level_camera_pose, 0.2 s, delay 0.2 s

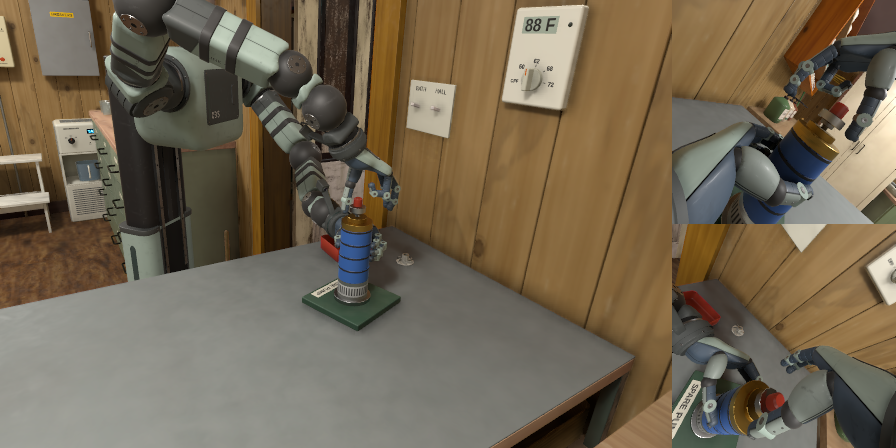R 69 267 768, 0 100 0, 92 0 40, 76, tips 12 -6 104, 20 83 106, 5 82 106, -8 34 55. L 53 345 764, -19 3 -98, -98 1 19, 52, tips 13 -7 105, 18 -71 106, 4 -71 105, -11 -70 102. Base. Camera 470, 2 37 93, 100 -4 0
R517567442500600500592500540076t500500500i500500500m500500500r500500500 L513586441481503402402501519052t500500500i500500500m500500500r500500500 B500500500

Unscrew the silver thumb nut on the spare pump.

R517565442500600500593500535067t500506500i500496500m500496500 L513586441481503402402501519037t501480498i500510499m500505499r501502500
